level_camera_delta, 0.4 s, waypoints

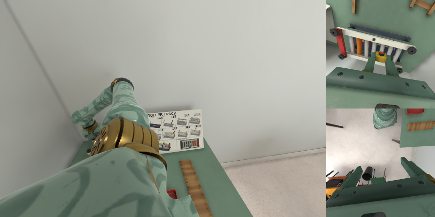R 377 86 -135, 0 100 0, -31 0 95, 110. L -391 534 492, 11 98 18, -96 15 -23, 27. Base. Head 72 32. Camera 1501, 0 53 85, 100 0 0

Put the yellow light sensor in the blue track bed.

R500500500 L511508584505497497473 B500500500 E500500
